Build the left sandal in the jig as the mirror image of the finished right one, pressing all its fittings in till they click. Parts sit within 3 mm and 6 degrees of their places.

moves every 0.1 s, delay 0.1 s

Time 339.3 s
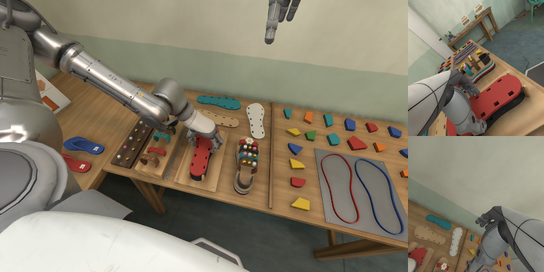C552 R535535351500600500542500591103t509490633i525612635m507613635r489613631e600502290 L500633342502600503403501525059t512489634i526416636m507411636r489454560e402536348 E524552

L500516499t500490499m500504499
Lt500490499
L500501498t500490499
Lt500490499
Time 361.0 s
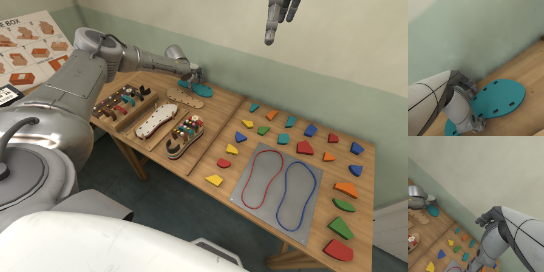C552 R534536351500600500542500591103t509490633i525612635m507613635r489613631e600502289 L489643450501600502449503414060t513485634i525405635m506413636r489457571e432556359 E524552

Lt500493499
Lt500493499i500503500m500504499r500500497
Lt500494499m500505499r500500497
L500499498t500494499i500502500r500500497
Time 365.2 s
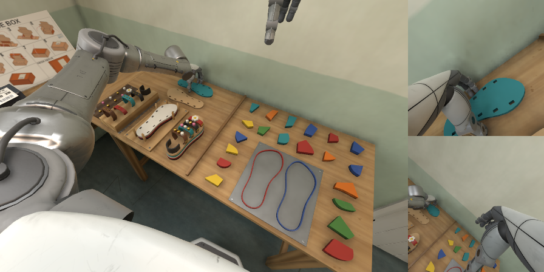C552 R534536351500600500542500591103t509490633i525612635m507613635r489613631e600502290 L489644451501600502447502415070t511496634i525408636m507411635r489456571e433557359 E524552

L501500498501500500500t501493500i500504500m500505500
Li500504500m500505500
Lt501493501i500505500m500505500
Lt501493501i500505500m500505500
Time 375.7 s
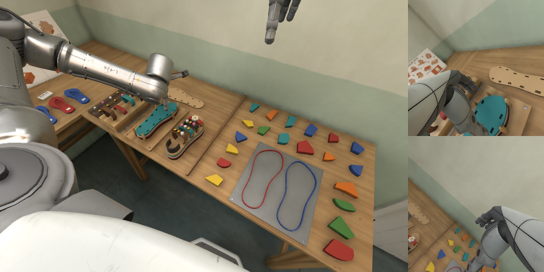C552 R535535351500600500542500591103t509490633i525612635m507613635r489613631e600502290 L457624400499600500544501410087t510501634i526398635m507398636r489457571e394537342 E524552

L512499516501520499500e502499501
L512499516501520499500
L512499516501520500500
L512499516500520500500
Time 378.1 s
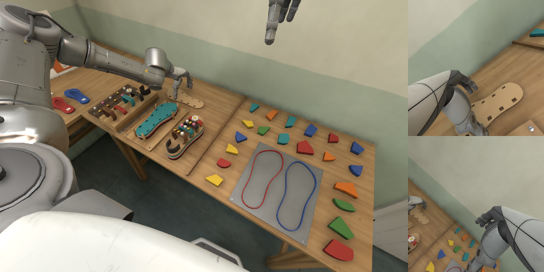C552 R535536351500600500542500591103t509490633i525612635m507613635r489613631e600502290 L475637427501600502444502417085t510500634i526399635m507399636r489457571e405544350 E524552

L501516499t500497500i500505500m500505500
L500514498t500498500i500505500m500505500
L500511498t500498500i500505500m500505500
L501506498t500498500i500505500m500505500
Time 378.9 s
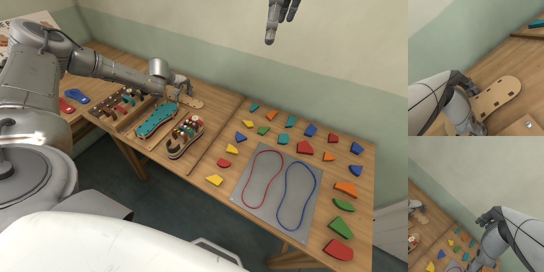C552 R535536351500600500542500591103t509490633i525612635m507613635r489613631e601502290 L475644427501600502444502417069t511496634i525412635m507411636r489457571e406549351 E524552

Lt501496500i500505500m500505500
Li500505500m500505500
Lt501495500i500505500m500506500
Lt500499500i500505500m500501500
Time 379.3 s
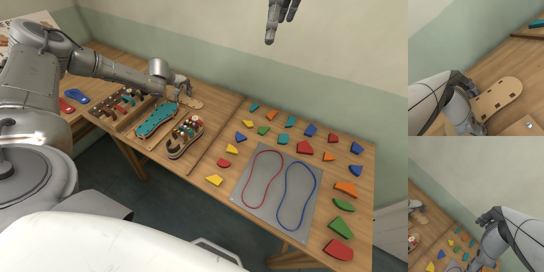C552 R535536351500600500542500591103t509490633i525612635m507613635r489613631e600502290 L475644427501600502444502417063t511496634i525418635m507414636r489457571e406549351 E524552

Li500505500
Lt500495500i500501500m500502499
Lt501490500i500502499m500504499r500500498
Lt501488500i500503499m500505499r500500497
Lt501489500r500500497
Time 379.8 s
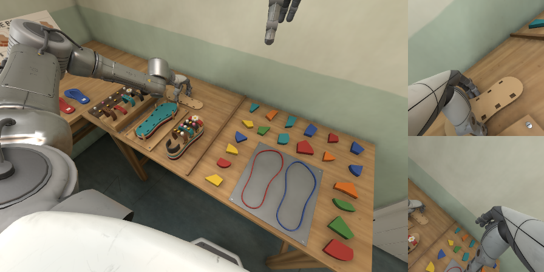C552 R535536351500600500542500591103t509490633i525612635m507613635r489613631e600502290 L475644427501600502444502417061t511495634i526420635m507416635r489457569e406549351 E524552

Lt501489500i499504499m500506499r500500497
Lt501489500r500500497
hold
Lt501488500i500504500r500499497
hold
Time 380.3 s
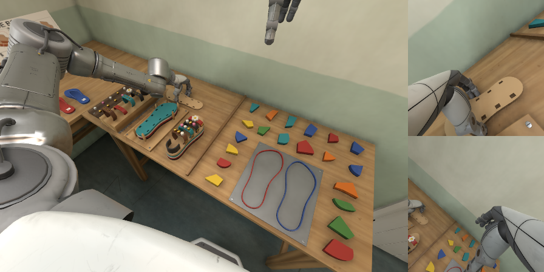C552 R535536351500600500542500591103t509490633i525612635m507613635r489613631e600502290 L475644427501600502444502417060t511495633i525421635m507417635r489456565e406549351 E524552

Lt501488500r500499497
hold
Lt501488500r500499497
Lt501488500
L500499498t501488500r500499498
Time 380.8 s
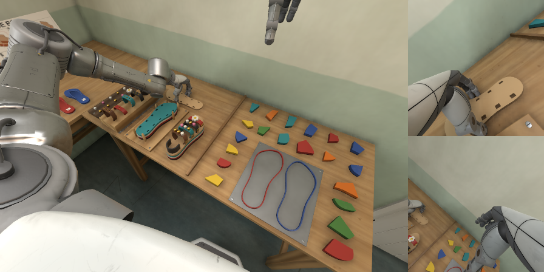C552 R535536351500600500542500591103t509490633i525612635m507613635r489613631e600502290 L475644427501600502444502417060t511495633i526421635m507417635r489455561e406549351 E524552

L500494498t501488500r500499499
L500486499t501489500
L501474499t501489500r500499500
L500465497500501500500
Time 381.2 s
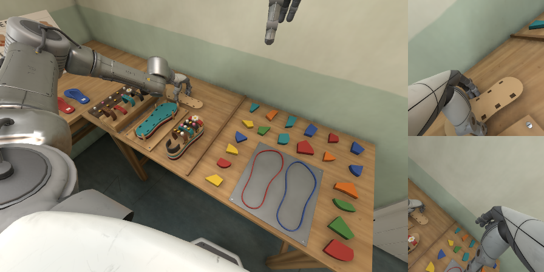C552 R535536351500600500542500591103t509490633i525612635m507613635r489613631e601502289 L475641427501600502444502417059t511495633i526421635m507417635r489454560e405545350 E524552

L498460493500505500500e498465496
L496461490500510500500e500460495
L493472487500515500500e501465495
L491484484500517500500e502473496
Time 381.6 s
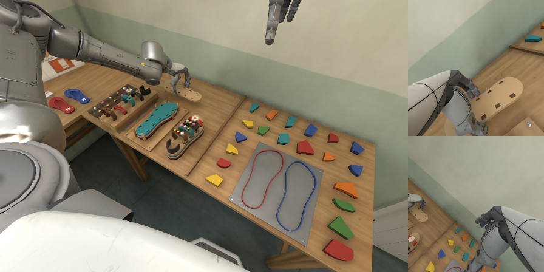C552 R535536351500600500542500591103t509490633i525612635m507613635r489613631e600502290 L474625424502600502436503423059t511495633i526421635m507417635r489453560e403531347 E524552

L490493482500518500500e502480497
L490496482500519501500e497492496
L491498481499520501500e490506495
L492499480499520501500
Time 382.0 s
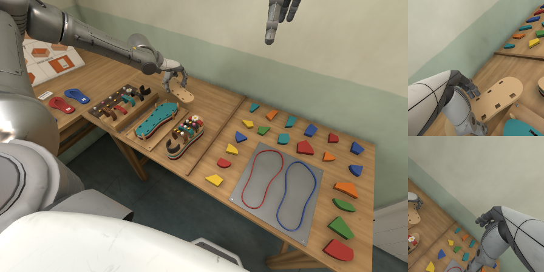C552 R535535351500600500542500591103t509490633i525612635m507613635r489613631e600502290 L469623418502600502418503442059t511495633i526421635m507417635r489453560e400526344 E524552

L491499480499520500500
L490499480499519500500
L490498481499520500500
L490499481499520500500
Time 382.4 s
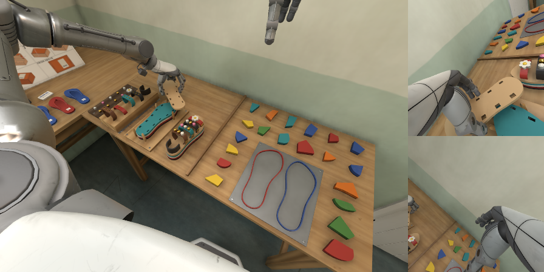C552 R535536351500600500542500591103t509490633i525612635m507613635r489613631e601502289 L465623411502600501406503467059t511495633i526421635m507417635r489453560e393532341 E524552

L490500481499520500500
L490500481499519500500
L489500480500519500500
L488500480500519500500e499504500
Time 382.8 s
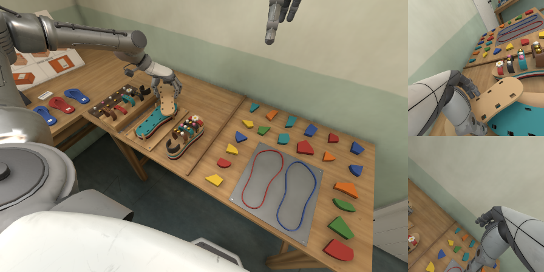C552 R535536351500600500542500591103t509490633i525612635m507613635r489613631e601502289 L460623403502600501400503495059t511495633i526421635m507417635r489453560e389536339 E524552

L488501480499519500500
L488501480499520501500
L488502479499520501500
L488502478499519500500
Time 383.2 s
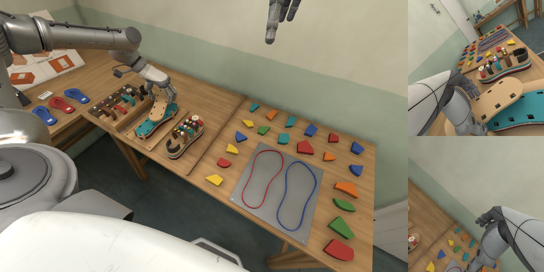C552 R535535351500600500542500591103t509490633i525612635m507613635r489613631e601502289 L455624395502600500403502523059t511495633i526421635m507417635r489453560e388536338 E524552

L488501479499519500500
L488501480500518501500
L490501484500515501500
L493500488499511500500
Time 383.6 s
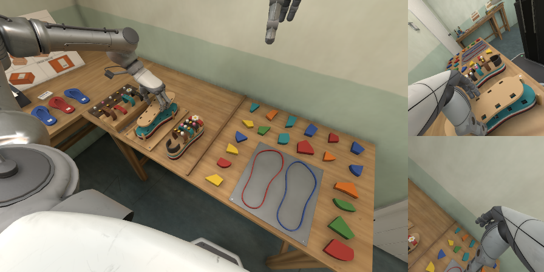C552 R535535351500600500542500591103t509490633i525612635m507613635r489613631e601502289 L450625387502600500412502548059t511495633i526421635m507417635r489453560e387537337 E524552

hold
L500500497
L501500498500500501500
L500499498
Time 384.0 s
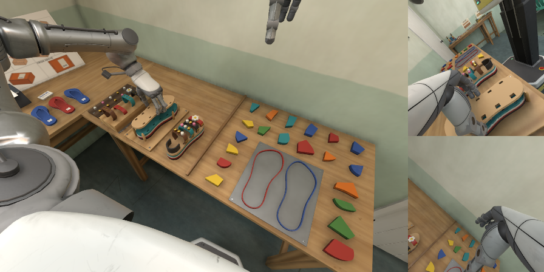C552 R535535351500600500542500591103t509490633i525612635m507613635r489613631e601502289 L449625385502600499416503554059t511495633i526421635m507417635r489453560e387537337 E524552

L500498499
L501499499
L503503498
L505507497e506503506
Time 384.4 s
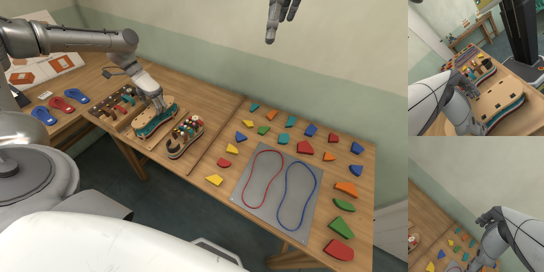C552 R535535351500600500542500591103t509490633i525612635m507613635r489613631e601502290 L449625385502600499416502554059t511495633i526421635m507417635r489453560e387538337 E524552

L504510497
L502511498
L501513498
L501512498
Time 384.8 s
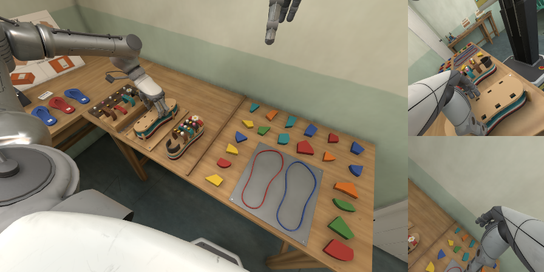C552 R535536351500600500542500591103t509490633i525612635m507613635r489613631e601502290 L450630385502600499416502554059t511495633i526421635m507417635r489453560e388540338 E524552

L501507498
hold
L500499499
hold
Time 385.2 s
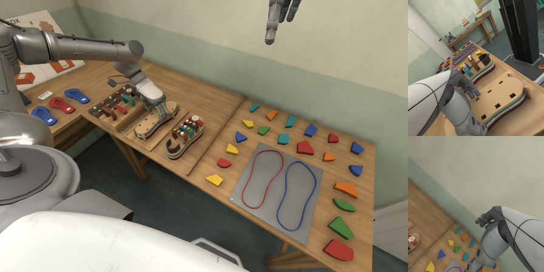C552 R535536351500600500542500591103t509490633i525612635m507613635r489613631e601502290 L450633385502600499416502554059t511495633i526421635m507416635r489453560e388541339 E524552

Lt501492500i500503499m500503499
Lt500498500i500501500m500501500
L501500498t500501500i500499500m500499500
hold
Lt500501500i500499500m500499500
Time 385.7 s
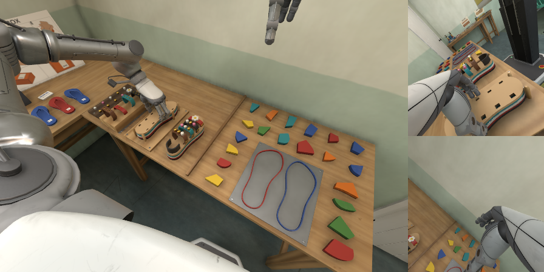C552 R535536351500600500542500591103t509490633i525612635m507613635r489613631e601502290 L450633385502600499416502554063t511496633i526419635m507415635r489453560e388541339 E524552

Lt500501500i500499500m500499500
Lt499503500i500496500m500497500
L500499499t499506500i500491500m500491500r500502504
Lt499507500i500485500m500487500r500503507
Lt499508500i500482500m500486500r500503507
Lt499504500r500501506
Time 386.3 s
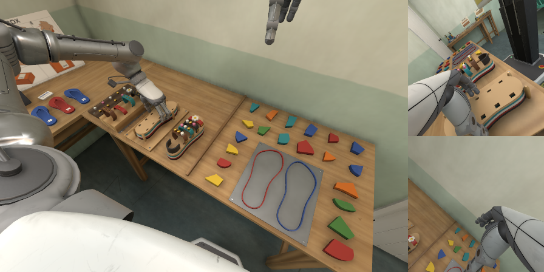C552 R535536351500600500542500591103t509490633i525612635m507613635r489613631e601502289 L450633385502600499416502554081t510503633i526407636m507404636r489456565e388541339 E524552

Lt500501501r500500504
Lt500498501r500500503
Lt501497500r500500502
L501498499t501496500
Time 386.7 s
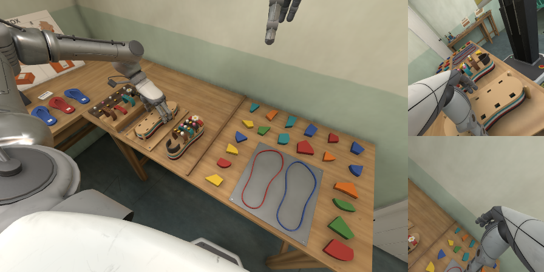C552 R535536351500600500542500591103t509490633i525612635m507613635r489613631e601502290 L450633385502600499416502554091t509505634i526398636m507398636r489456570e388541339 E524552

hold
L500497499t500498500
hold
hold
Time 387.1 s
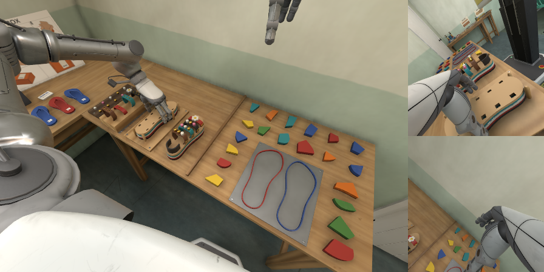C552 R535536351500600500542500591103t509490633i525612635m507613635r489613631e601502290 L450633385502600499416502554087t510501634i526398636m507398636r489456571e388541339 E524552

L501498498
L501496498
L501491499
L500485499
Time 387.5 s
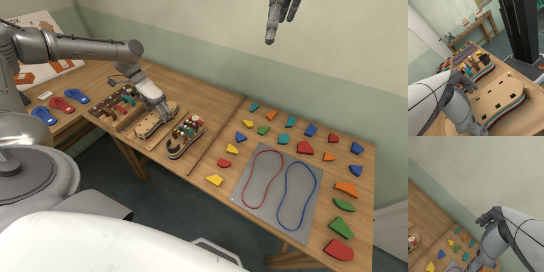C552 R535536351500600500542500591103t509490633i525612635m507613635r489613631e601502289 L450632385502600499416502554087t510501634i526398636m507398636r489456571e388540338 E524552

L500482498
L501483498
L501490499
hold
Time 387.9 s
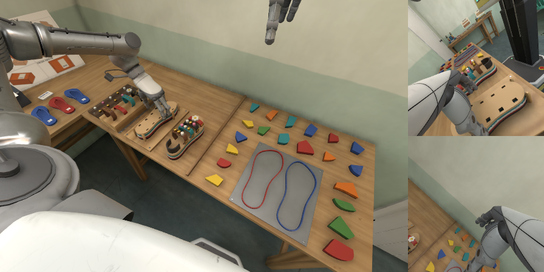C552 R535536351500600500542500591103t509490633i525612635m507613635r489613631e601502290 L450626385502600499416502554087t510501634i526398636m507398636r489456571e387538337 E524552

hold
hold
L500498498
R501496498e499498501 L500495498e504496503
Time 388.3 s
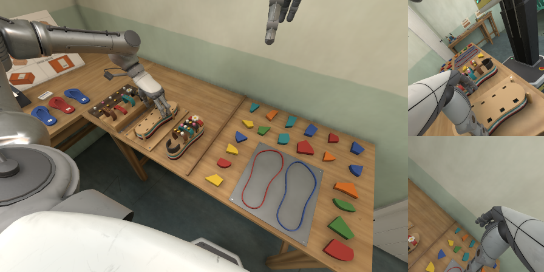C552 R535536351500600500542500591103t509490633i525612635m507613635r489613631e601502289 L450626385502600499416502554087t510501634i526398636m507398636r489456571e387538337 E524552

R501490498e499493501 L501490499e504491504
R501484498e499486502 L501483499e504486503
R500479498e499481502 L501478499e503482503
R500474498e498478501 L500474498e502479502
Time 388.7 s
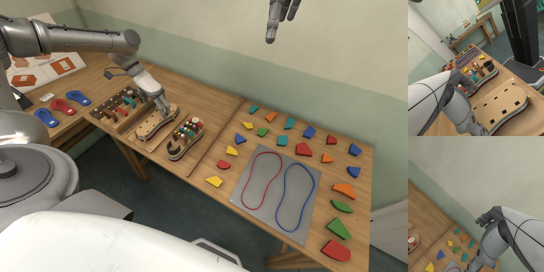C552 R535535351500600500542500591103t509490633i525612635m507613635r489613631e601502289 L450625385502600499416502554087t510501634i526398636m507398636r489456571e387537337 E524552

R500473498e498478501 L500473498e502479502
R501474498e499479501 L500474498e502480502
R501477498e499479501 L501476499e503481503
R501478499e499480501 L501478499e503481503
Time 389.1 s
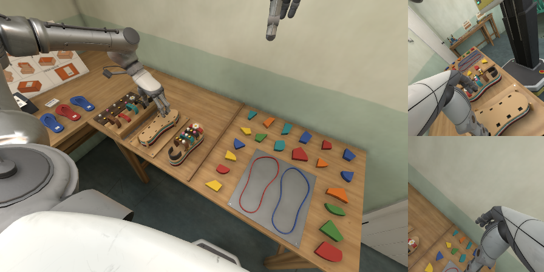C552 R535534351500600500542500591103t509490633i525612635m507613635r489613631e600501289 L450624385502600499416502554087t510501634i526398636m507398636r489456571e387536337 E524552

R501480499e499481502 L501479499e503482503
R501479498e499481502 L500479498e503481503
R501478497e499481501 L500478498e502481502
R501478498e499481501 L500478498e502482502
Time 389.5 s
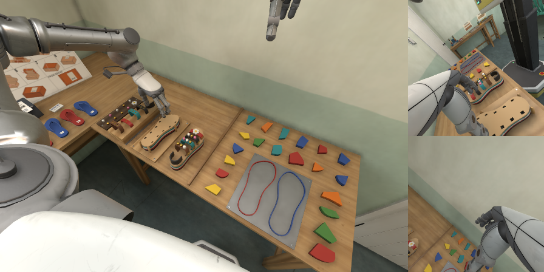C552 R535534351500600500542500591103t509490633i525612635m507613635r489613631e600501289 L450624385502600499416502554087t510501634i526398636m507398636r489456571e387536337 E524552

R500480498e499482502 L501479498e503483503
R500480498e499482502 L501480499e503483503
R501480498e499482502 L501480499e503483503
R501478498e499481501 L500478499e503482503
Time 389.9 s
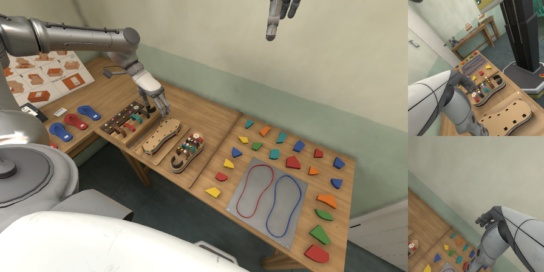C552 R535534351500600500542500591103t509490633i525612635m507613635r489613631e600501289 L450624385502600499416502554087t510501634i526398636m507398636r489456571e387536337 E524552

R501480498e499482502 L500479498e503482503
R501480498e499482502 L500479498e503482503
R501479498e499481502 L501478498e503482503
R501480498e499481502 L501480498e503483503
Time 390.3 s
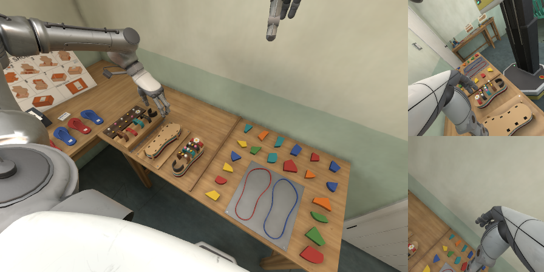C552 R535534351500600500542500591103t509490633i525612635m507613635r489613631e600501289 L450624385502600499416502554087t510501634i526398636m507398636r489456571e387536337 E524552

R500485498e500483503 L501484498e504484504
R500491498 L500491499e503491503
L500496499
hold
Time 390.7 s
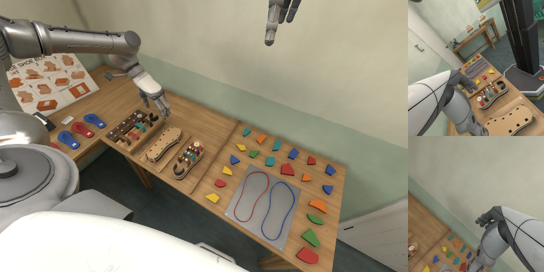C552 R535536351500600500542500591103t509490633i525612635m507613635r489613631e601502290 L450626385502600499416502554087t510501634i526398636m507397636r489456571e387537337 E524552

hold
hold
L501498498
B500501499
R501499498 B498506498
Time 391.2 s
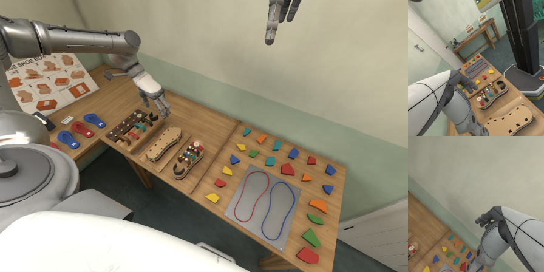C552 R535536351500600500542500591103t509490633i525612635m507613635r489613631e601502289 L450626384502600499416502554087t510501634i526398636m507397636r489456571e387537337 E524552

B495513495
B493520492
B491527489
B488534487
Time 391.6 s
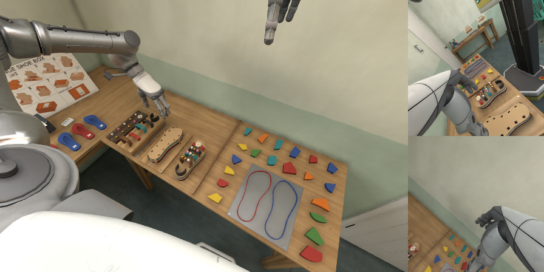C552 R534536351500600500542500591103t509490633i525612635m507613635r489613631e599502290 L449626384502600499416502554087t510501634i526398636m507397636r489456571e386537337 E524552

B486540484
B484545482
B483550480
B481555478
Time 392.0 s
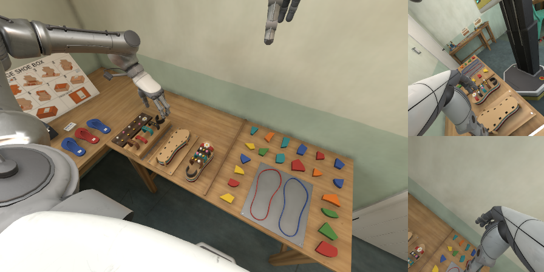C552 R534536351500600500542500591103t509490633i525612635m507613635r489613631e600502290 L450626385502600499416502554087t510501634i526398636m507397636r489456571e386537337 E524552

B480558477
B479561476
B479562476
B479564475
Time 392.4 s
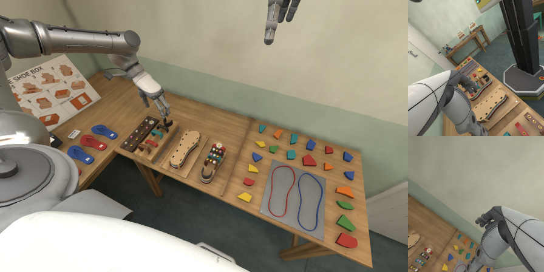C552 R534536351500600500542500591103t509490633i525612635m507613635r489613631e600502290 L450626385502600499416502554087t510501634i526398636m507397636r489456571e387537337 E524552

B479563475
B479562475
B479561475
B480559476
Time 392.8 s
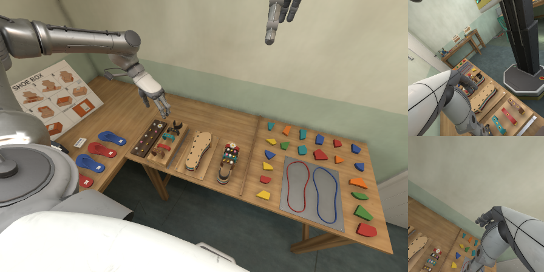C552 R535536351500600500542500591103t509490633i525612635m507613635r489613631e601502289 L450626385502600499416502554087t510501634i526398636m507397636r489456571e387537337 E524552

B481555478
B483551480
B484547482
B486541484
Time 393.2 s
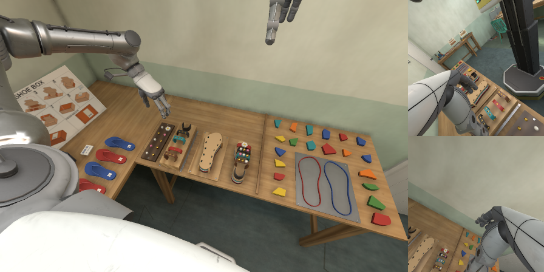C552 R535536351500600500542500591103t509490633i525612635m507613635r489613631e602502289 L451626385502600499416502554087t510501634i526398636m507397636r489456571e388537337 E524552

B488535486
B490528489
B492521491
B495514494
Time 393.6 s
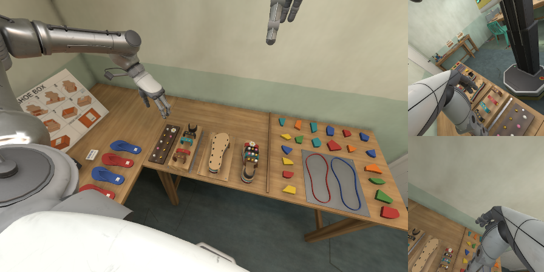C552 R535536351500600500542500591103t509490633i525612635m507613635r489613631e602502289 L451626384502600499416502554087t510501634i526398636m507397636r489456571e388537337 E524552

B498507497
hold
hold
hold
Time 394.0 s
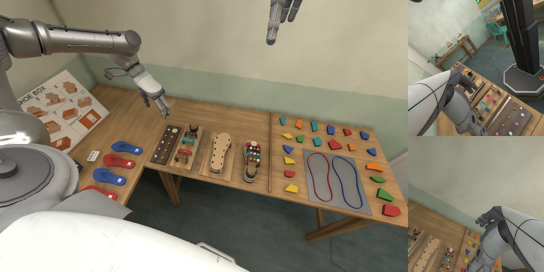C552 R535536351500600500542500591103t509490633i525612635m507613635r489613631e601502289 L450626384502600499416502554087t510501634i526398636m507397636r489456571e387537337 E524552

hold
hold
hold
hold
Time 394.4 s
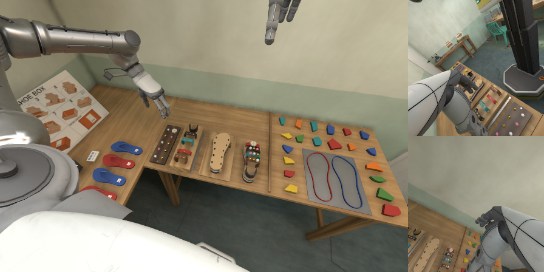C552 R535536351500600500542500591103t509490633i525612635m507613635r489613631e601502289 L450626384502600499416502554087t510501634i526398636m507397636r489456571e387537337 E524552

hold
hold
L503500500
L509504506501500501500e508511508
